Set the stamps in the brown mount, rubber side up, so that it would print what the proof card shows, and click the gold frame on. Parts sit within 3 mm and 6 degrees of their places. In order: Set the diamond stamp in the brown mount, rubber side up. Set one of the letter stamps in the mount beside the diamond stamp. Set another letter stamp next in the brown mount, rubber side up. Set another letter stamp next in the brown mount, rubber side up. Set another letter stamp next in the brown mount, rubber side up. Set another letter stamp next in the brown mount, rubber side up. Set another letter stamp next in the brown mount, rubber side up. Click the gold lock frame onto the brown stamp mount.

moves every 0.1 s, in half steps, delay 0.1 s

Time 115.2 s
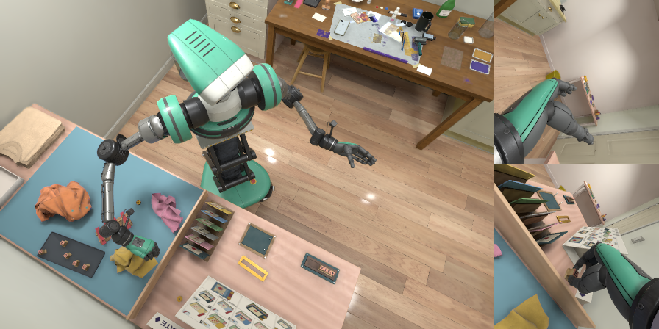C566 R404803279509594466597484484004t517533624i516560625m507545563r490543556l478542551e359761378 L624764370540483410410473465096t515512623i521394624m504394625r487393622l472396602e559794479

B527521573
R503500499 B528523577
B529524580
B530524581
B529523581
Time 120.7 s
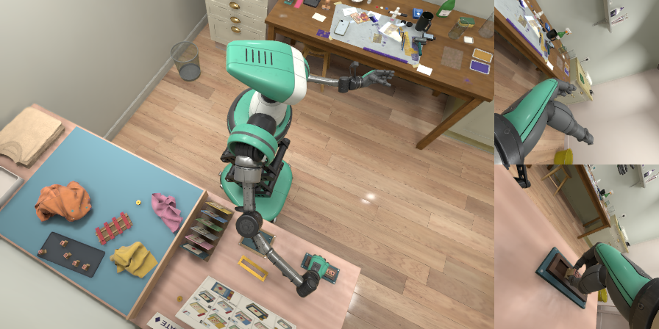C566 R579836271532595496540491591004t516534624i516560625m507545563r490543556l478542551e502774307 L674764480590483460456473414096t515512623i521394624m504394625r487393622l472396602e553794518

Rt500504499i501496499
Rt500499500i500501500
R500500500t500499500i500501500
Rt500499500i499502500
Rt500498500i499502500
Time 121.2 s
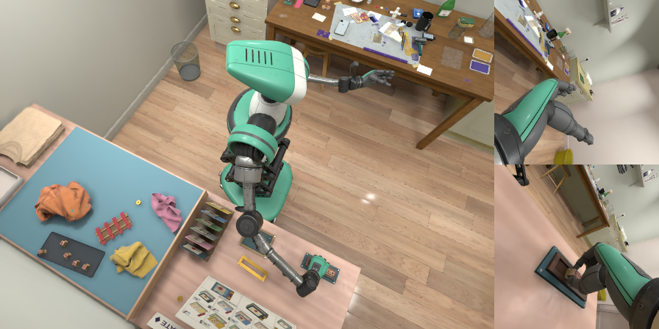C566 R580837271533594495541490591007t515531624i516562625m507545563r490543556l478542551e502774307 L674764480590483460456473414096t515512623i521394624m504394625r487393622l472396602e553794518

Rt500497500i500503500
Ri500501500
Ri500501500m500500502r500499502l500499501
Rt500499500m500499507r500498506l501498505
R500496500t500498500i500502500m500499505r500498504l500499504
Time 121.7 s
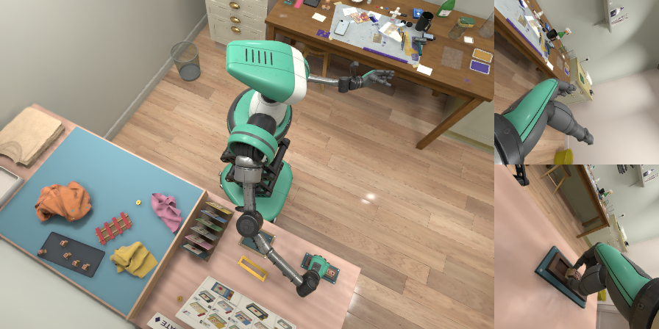C566 R580837271533594495540490591011t515529624i515565625m507545564r490543557l478541552e502774307 L674764480590483460456473414096t515512623i521394624m504394625r487393622l472396602e553794518

R500480500t500496500i500504500m500499507r500497504l500499503
R498462499i500503500m499500505r500498504l500500502
R498450496500510500500t500498500m499500505
R498448492502518501500l501500502e465476490
R497454483503528499500r500501502
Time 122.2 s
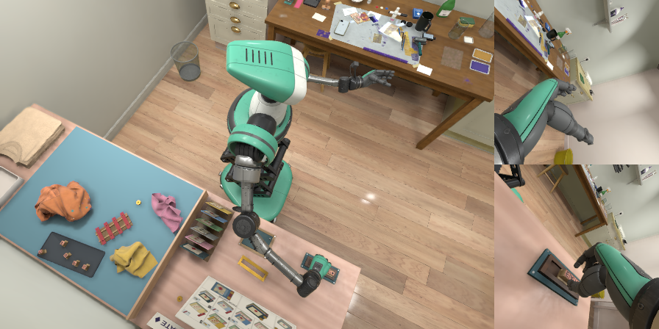C566 R580828270533594493545491589016t515525624i515569626m506543573r490539564l478540557e499772306 L674764480590483460456473414096t515512623i521394624m504394625r487393622l472396602e553794518

R498460479501534498500l500500502
R497464473498536499500
R494462469498538499500
R491458467498538499500
R490456466498536499500l501499501
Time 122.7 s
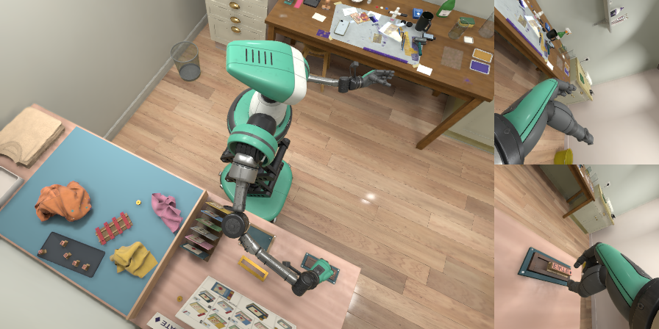C566 R579818263530594484570490570016t515525624i515569626m506543574r490540566l478540559e488765304 L674764480590483460456473414096t515512623i521394624m504394625r487393622l472396602e553794518

R490458469498536499500e462454495
R490462476501538498500
R489466480501538498500
R491470484498536499500
R490472486498536499500
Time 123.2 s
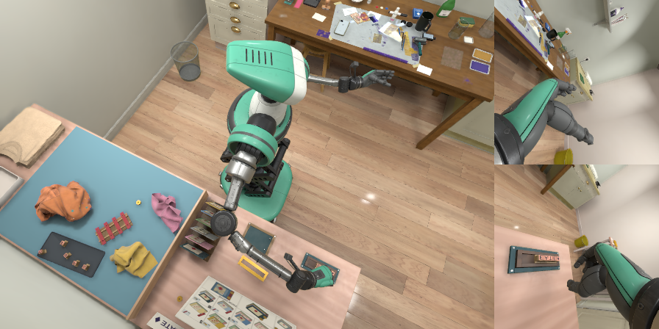C566 R576808256523594474590490543016t515525624i515569626m506543574r490540566l479539560e478754303 L674764480590483460456473414096t515512623i521394624m504394625r487393622l472396602e553794518

R489472488501536498500
R487476486503532499500
R489478488501528498500
R491484492501524498500
R492488494501518498500e489498505
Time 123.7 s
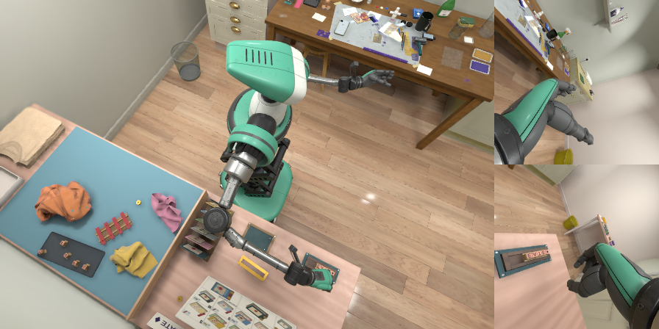C566 R573801253516594469598488515016t515525624i515569626m506543574r490540566l479539560e472754306 L674764480590483460456473414096t515512623i521394624m504394625r487393622l472396602e553794518

R495492497e494494501
R498496499500504500500e500500500
hold
hold
R500502500
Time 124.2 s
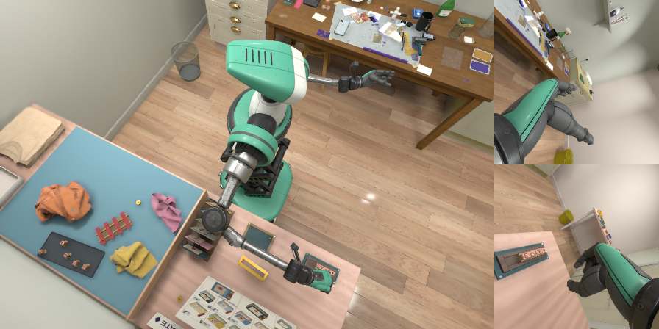C566 R572800252514594468599488508016t515525624i515569626m506543574r490540566l479539560e471754307 L674764480590483460456473414096t515512623i521394624m504394625r487393622l472396602e553794518

B496498497
B490496491
B483493484
B476491478
B468488472
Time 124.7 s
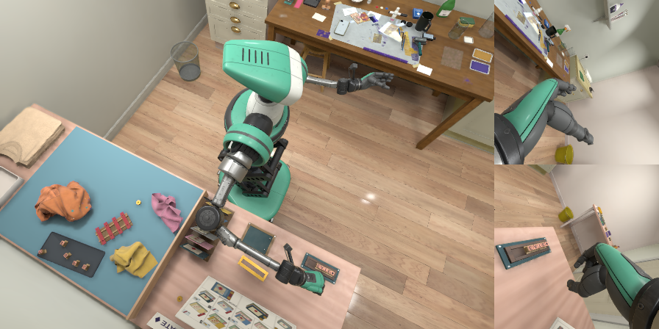C566 R562800250513594468599488505016t515525624i515569626m506543574r490540566l479539560e464754308 L671764475588483457453473416096t515512623i521394624m504394625r487393622l472396602e551794517

B462486467
B457484462
B453482457
B448481453
B445480451
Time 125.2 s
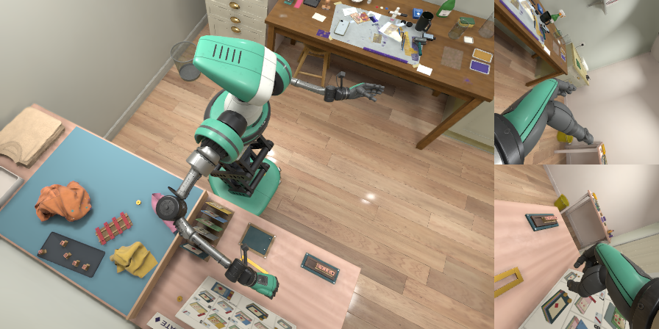C566 R514800248508594467599488491016t515525624i515569626m506543574r490540566l479539560e428754317 L652764455582483445442473423096t515512623i521394624m504394625r487393622l472396602e541794514

B443480449
B442479448
B441479447
B442479448
B444480450
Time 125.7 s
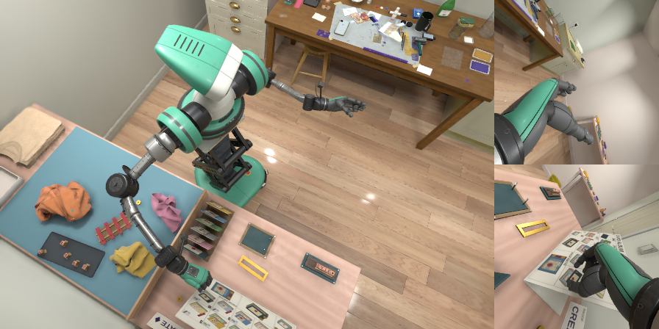C566 R448800256502594466595488473016t515525624i515569626m506543574r490540566l479539560e377754340 L623764433570483430429473435096t515512623i521394624m504394625r487393622l472396602e525794511

B446480452
B449482455
B454483458
B460485463
B465486468
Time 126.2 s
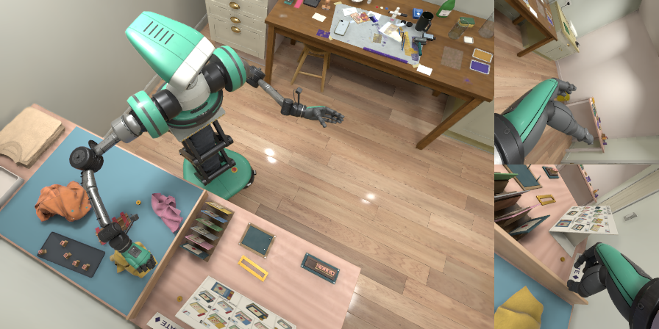C566 R391800273497594466590488457016t515525624i515569626m506543574r490540566l479539560e335754369 L594763418557482420419473448096t515512623i521394624m504394625r487393622l472396602e511794512

B471489474
B478491480
B485494487
B492497493
hold
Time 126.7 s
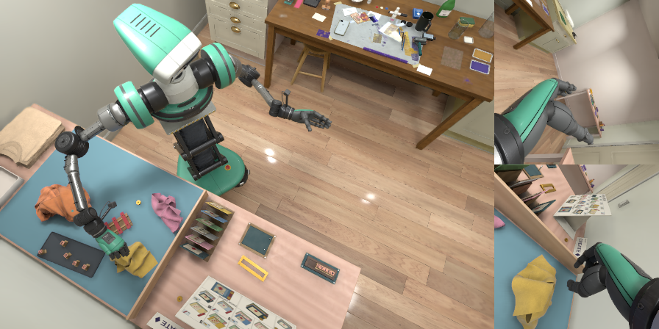C566 R367800284494594466586487450016t515525624i515569626m506543574r490540566l479539560e316754386 L580763413551482416415473455096t515512623i521394624m504394625r487393622l472396602e503794513

hold
hold
hold
hold
R490488500500504500500
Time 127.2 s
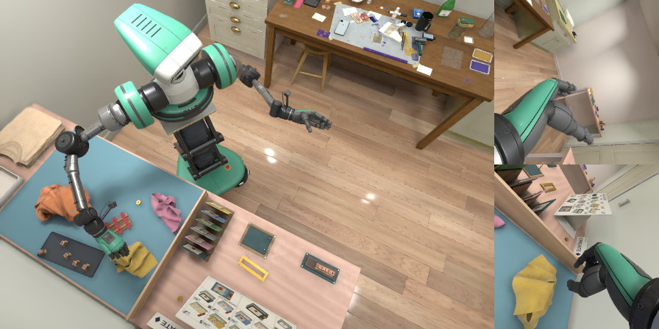C566 R367800284494594466586488450016t515525624i515569626m506543574r490540566l479539560e315754387 L581764413551483415415473455096t515512623i521394624m504394625r487393622l472396602e503794513

R485478497500510500500
R475484495498518499500
R465498495498526499500
R452510496500532500500
R445518496500534500500
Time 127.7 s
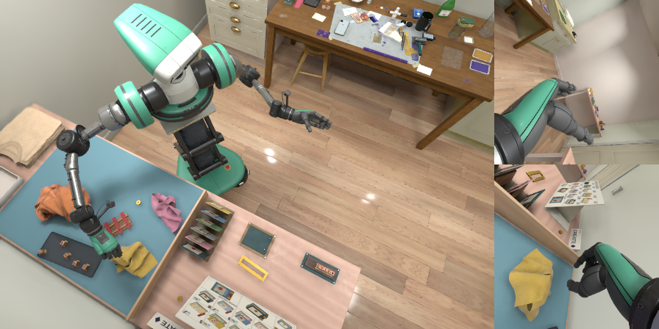C566 R360798283489594467577487438016t515525624i515569626m506543574r490540566l479539560e314756389 L581764413551483415415473455096t515512623i521394624m504394625r487393622l472396602e503794513

R440522495500536500500
R440524495500538500500
R439524497500538500500
R438524498500538500500
R435522499499538502500e498506510
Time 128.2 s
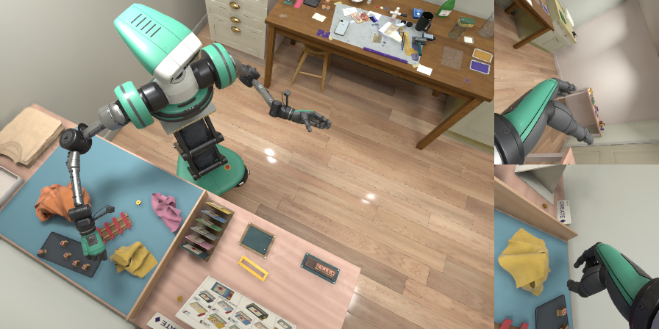C566 R344804282479594473552487416016t515525624i515569626m506543574r490540566l479539560e314760394 L581764413551483415415473455096t515512623i521394624m504394625r487393622l472396602e503794513

R433522498501536503500e500506507
R432524499502536501500e503512507
R431526501500538500500e504514505
R427528503499538502500e503512502
R427528503499538502500
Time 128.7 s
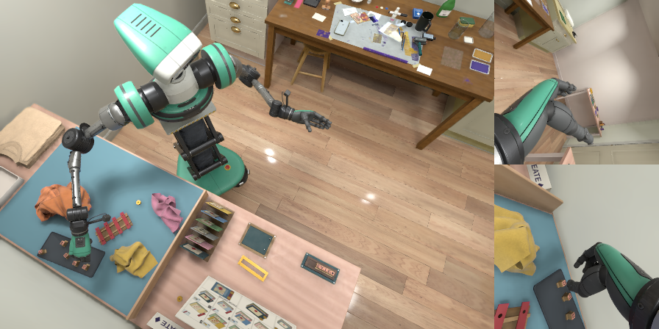C566 R326811282471594482520487403016t515525624i515569626m506543574r490540566l479539560e314763396 L581764413551483415415473455096t515512623i521394624m504394625r487393622l472396602e503794513

R426530505500538500500
R426532505500536500500
R429530504497536501500
R432526504497538501500
R436522504497538501500
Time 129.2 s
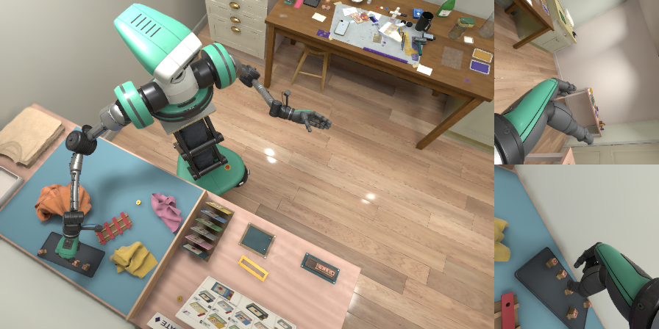C566 R306819283466594491486486402016t515525624i515569626m506543574r490540566l479539560e316766396 L581764413551483415415473455096t515512623i521394624m504394625r487393622l472396602e503794513

R440518502498536503500
R444516503499536502500e510498475
R450514502499536502500
R457514499499534502500
R464518499499530502500
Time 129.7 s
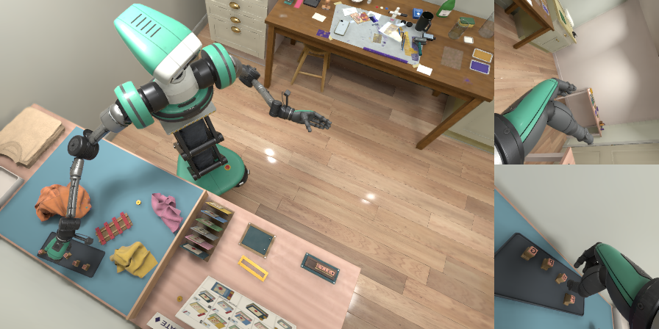C566 R291823284464593502455484412016t515525624i515569626m506543574r490540566l479539560e319767390 L581764413551483415415473455096t515512623i521394624m504394625r487393622l472396602e503794513

R476524500499520502500
R486530500499512502500
R493520500499506502500
hold
hold
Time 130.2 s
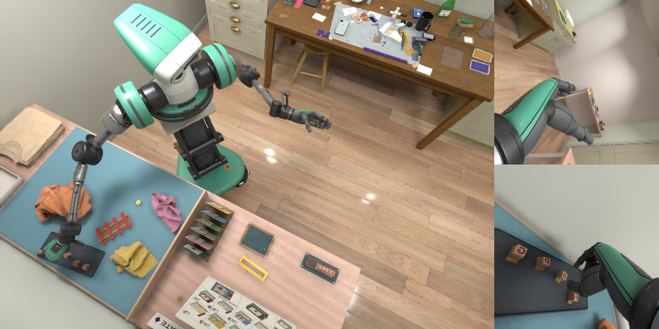C566 R286829284464593506443483420016t515525624i515569626m506543574r490540566l479539560e323770385 L581764413551483415415473455096t515512623i521394624m504394625r487393622l472396602e503794513

hold
R497522501
R494542498503502499500t500503500i500497500
R496542499t500505499i500495499
R498530499t500502500i500498500
R500520500t500504500i500496500
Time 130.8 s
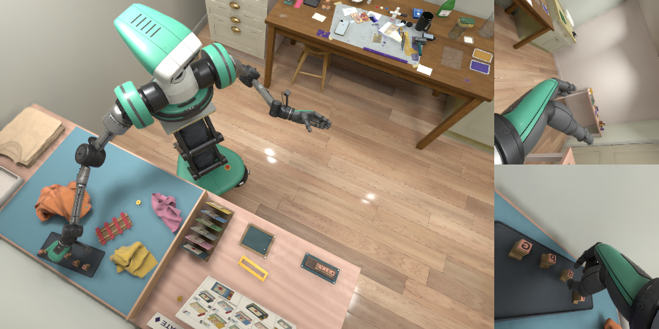C566 R285835284464593507442484420013t515527624i515567625m506543574r490540566l479539560e326772382 L581764413551483415415473455096t515512623i521394624m504394625r487393622l472396602e503794513

R500512500
Rt500504500i500495500
Rt500504500i500495500
Rt500504500i500495500
R500498500t500502499i500496499
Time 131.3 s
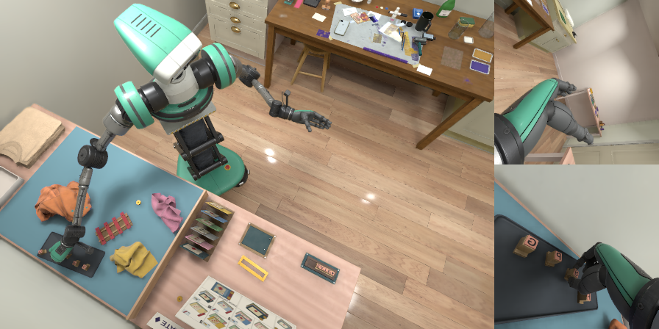C566 R285838284464593507442484420006t515532624i516562626m506543574r490540566l479539560e328773382 L581764413551483415415473455096t515512623i521394624m504394625r487393622l472396602e503794513

R500490500t501509497i502491496m500500498r500500498l500501498
R500480500t502515495i503485494m500500497r500500497l500500497
R500464500t502517494i503485494l501500497
R500454500i502486495m500500497r500500497l501500497
R500464500m500500497r500500497
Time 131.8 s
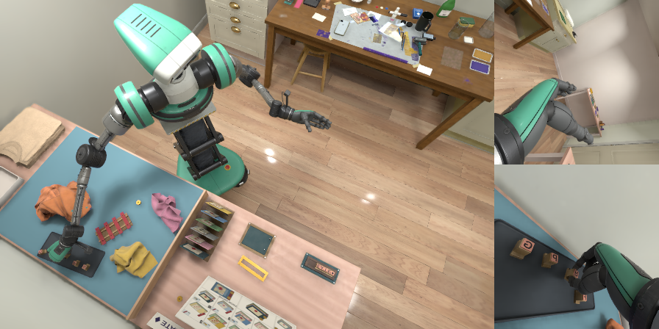C566 R285834284464593507442484420004t515533624i517559625m506544572r490540563l479539557e326772383 L581764413551483415415473455096t515512623i521394624m504394625r487393622l472396602e503794513

Ri501485495m500500497r500500497l500500498
Rm500500497r500500497l500500498
hold
R500496500500498500500m500500497r500501498l500501498
R504482501500496500500
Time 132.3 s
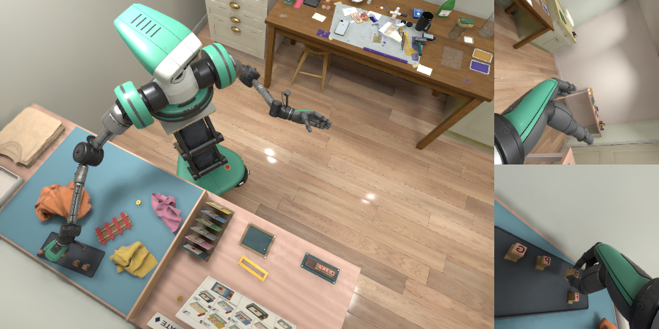C566 R285830284464593507442484420004t515533624i516560625m506544567r491540559l479539554e324770383 L581764413551483415415473455096t515512623i521394624m504394625r487393622l472396602e503794513

R509468504500492500500m500500497r499501498
R519466508500484500500e471478528
R528470512500478500500m500501498r499501499l500501499
R535472512500472500500
R540474513502466501500
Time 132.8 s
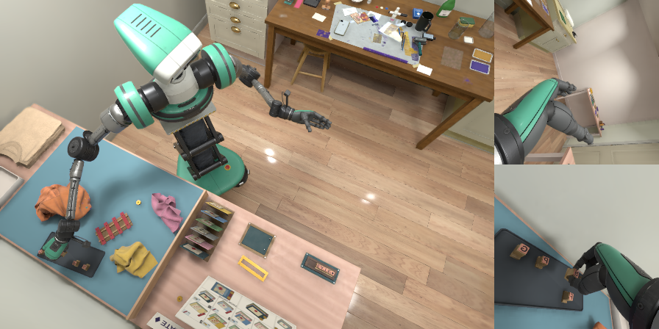C566 R289823285463593503452484414004t515533624i516560625m506544563r490541557l479541552e319766389 L581764413551483415415473455096t515512623i521394624m504394625r487393622l472396602e503794513

R542474512502464501500r500502499l500501499
R544474511500466500500
R543472508498466499500
R544468506501464498500
R547464506501464498500
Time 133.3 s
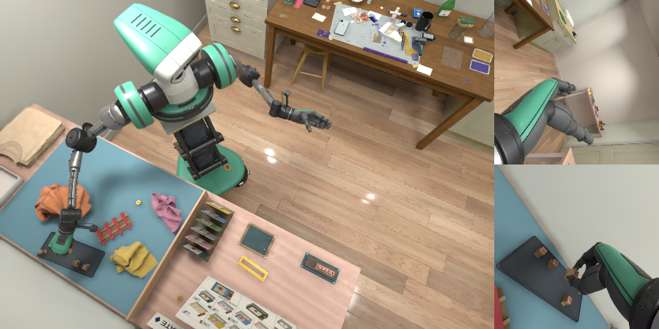C566 R300816288464593491481484403004t515533624i516560625m506545563r490543556l478542551e314767400 L581764413551483415415473455096t515512623i521394624m504394625r487393622l472396602e503794513

R548462504501464498500e488484521
R547462506501466498500e489482516
R547460503501466498500
R548458504501464498500
R548458504503464499500
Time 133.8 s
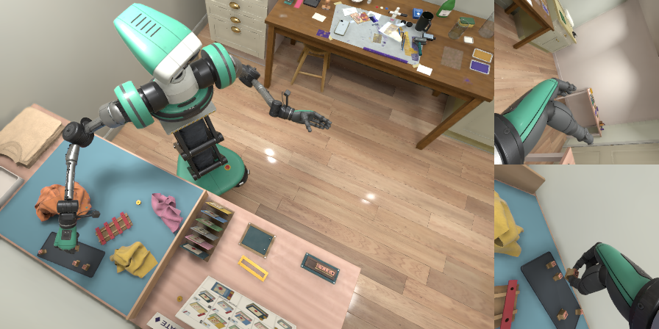C566 R313807289469593481513485402004t515533624i516560625m506545563r490543556l478542551e311763405 L581764413551483416415473455096t515512623i521394624m504394625r487393622l472396602e503794513

R549458507503466499500
R549456507503466499500
R550456508502464501500
R551456507502464501500
R553456508500464500500
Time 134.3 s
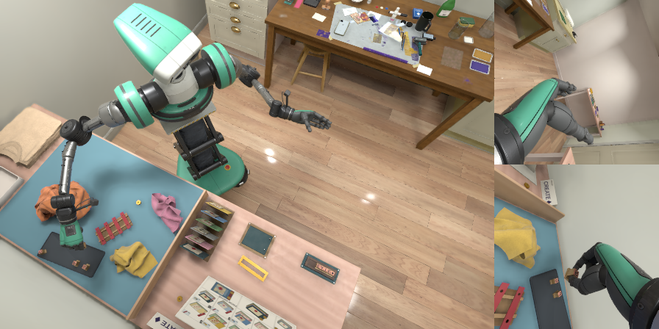C566 R326795290476593474544486411004t515533624i516560625m506545563r490543556l478542551e310761406 L581764413551483416415473455096t515512623i521394624m504394625r487393622l472396602e503794513

R554456506500466500500
R550460505500468500500
R544464506500472500500
R535472505501478498500
R528478502501484498500
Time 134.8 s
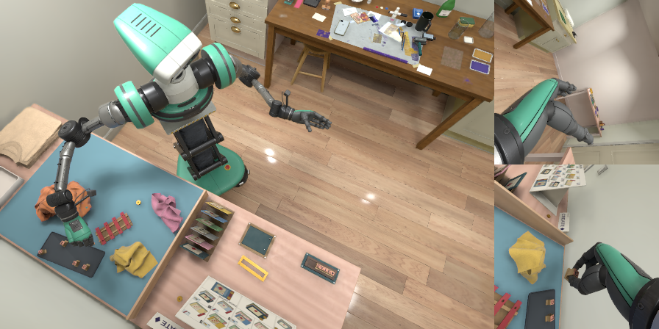C566 R340784292484593468568487428004t515533624i516560625m506545563r490543556l478542551e311759403 L581764413551483415415473455096t515512623i521394624m504394625r487393622l472396602e503794513

R514488500500492500500e498488492
hold
hold
hold
B501501502
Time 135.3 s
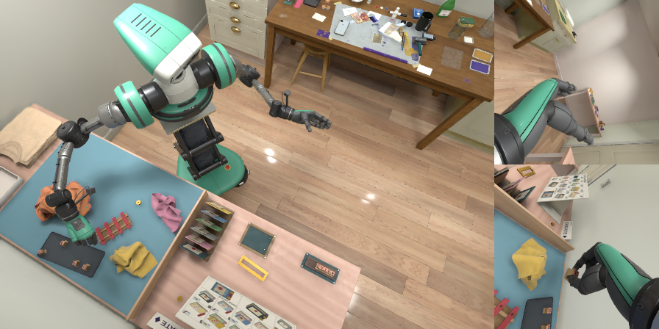C566 R344781292487593467574487433004t515533624i516560625m506545563r490543556l478542551e310757401 L581764413551483415415473455096t515512623i521394624m504394625r487393622l472396602e503794513

B505502507
B510503514
B516504522
B521506529
B525509536
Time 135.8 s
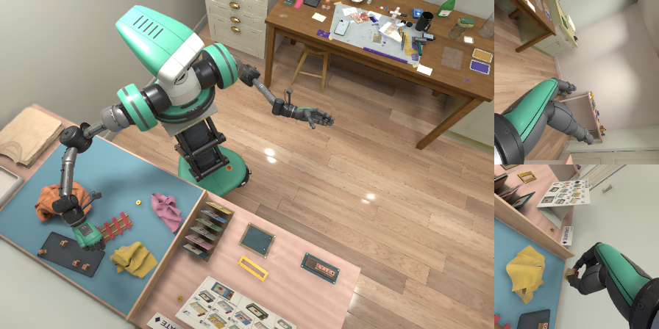C566 R355781286489593466577487437004t515533624i516560625m506545563r490543556l478542551e316757395 L586763418555482418417473451096t515512623i521394624m504394625r487393622l472396602e504794514

B529511543
B534512549
B537513555
B540514559
B543515563
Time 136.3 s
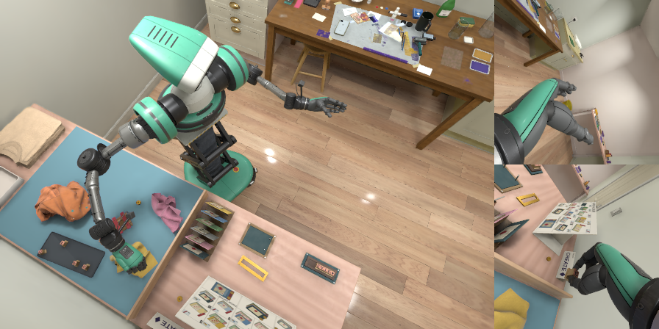C566 R401782266495593465586487452004t515533624i516560625m506545563r490543556l478542551e341757368 L605764436568483429427473437096t515512623i521394624m504394625r487393622l472396602e507794516

B545516566
B546517569
B547518570
B548518570
B548517570
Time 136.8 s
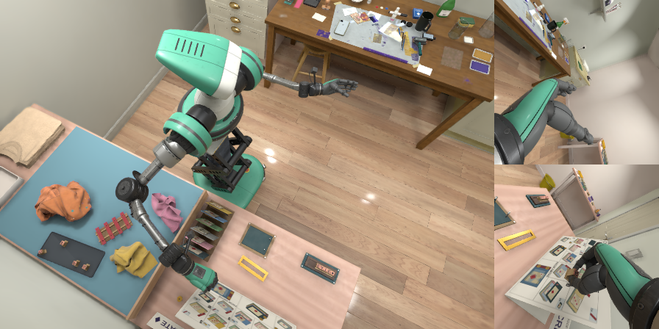C566 R471782252503594465596487474004t515533624i516560625m506545563r490543556l478542551e386757336 L626764467584483448445473421096t515512623i521394624m504394625r487393622l472396602e511794521

B547517569
B545517567
B544516564
B541514561
B538513556
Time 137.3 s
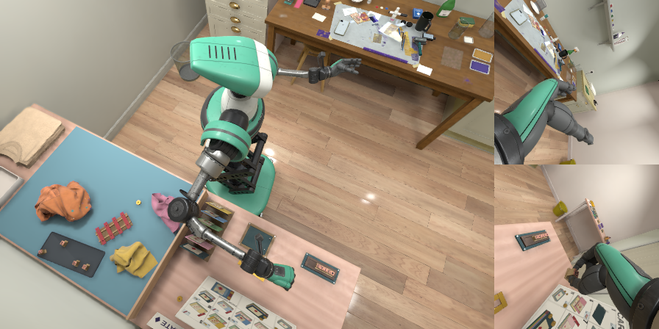C566 R541782256512593467599487499004t515533624i516560625m506545563r490543556l478542551e438757316 L638764503594483470466473410096t515512623i521394624m504394625r487393622l472396602e513794526

B535512551
B531511545
B527509539
B522507532
B517505525
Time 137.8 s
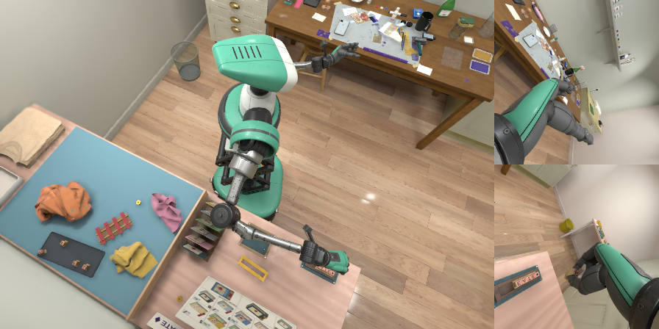C566 R588782269517593469598487516004t515533624i516560625m506545563r490543556l478542551e479757310 L642764529598483487482473405096t515512623i521394624m504394625r487393622l472396602e514794530

B512504518
B507502510
R496498499t501515495i503484494
hold
hold
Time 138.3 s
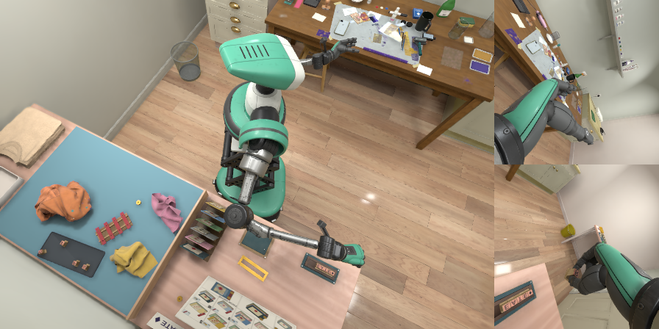C566 R599782273519593470597487520004t515533624i516560625m506545563r490543556l478542551e491757310 L641764535598483491487473405096t515512623i521394624m504394625r487393622l472396602e514794532

hold
hold
R496494499500496500500
R484492499500490500500
R471514497501484498500
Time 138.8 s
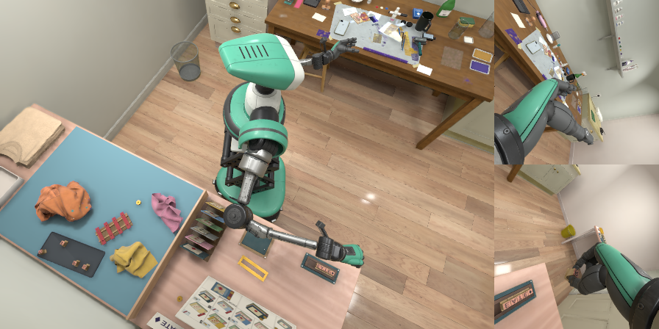C566 R598781273520593470597487522004t515533624i516560625m506545563r490543556l478542551e491758310 L641764535598483491487473405096t515512623i521394624m504394625r487393622l472396602e514794532

R462544495501478498500
R459566496502470501500
R462572498502466501500
R466570503501464503500
R467566506501464503500e498510506
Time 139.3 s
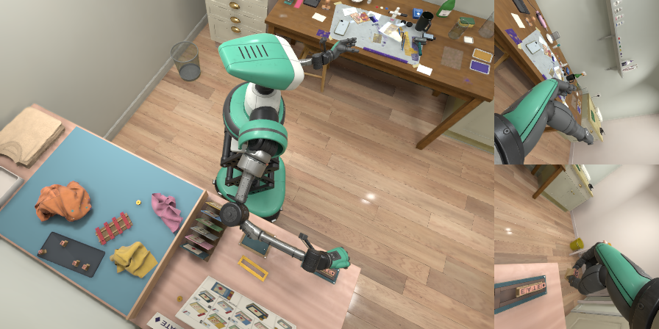C566 R589795272526594477588486545004t515533624i516560625m506545563r490543556l478542551e487764314 L641764535598483491487473405096t515512623i521394624m504394625r487393622l472396602e514794532

R467564509499464502500
R467566509499464502500
R465566508499464502500
R467566506500464500500
R472562502500464500500
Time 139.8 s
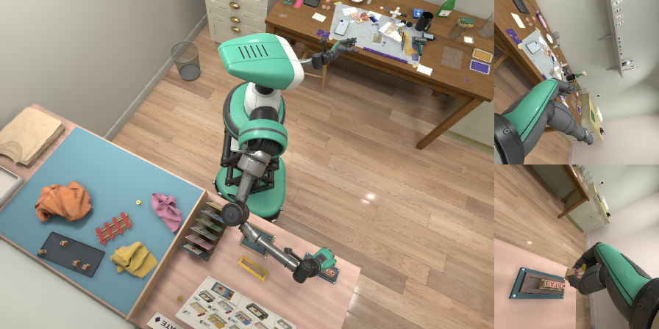C566 R580812275531594486569488571004t515533624i516560625m506545563r490543556l478542551e488768316 L641764535598483491487473405096t515512623i521394624m504394625r487393622l472396602e514794531

R477558498497464501500
R482556495497466501500e534494482
R486554493499472502500e533492484
R490548493499482502500e530500489
R494542498500490500500e522506496
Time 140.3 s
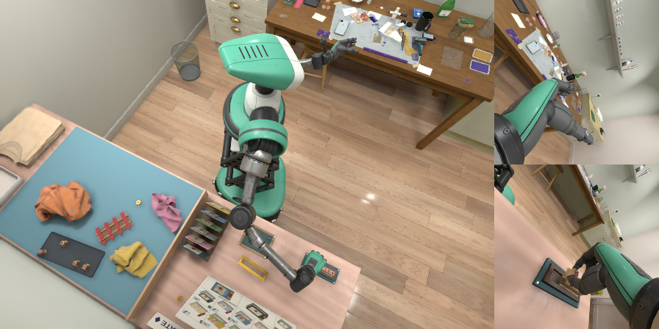C566 R575828274534594495545488588004t515533624i516560625m506545563r490543556l478542551e495768313 L641764535598483491487473405096t515512623i521394624m504394625r487393622l472396602e514794532

R497524501
R500508500
hold
hold
R507508497
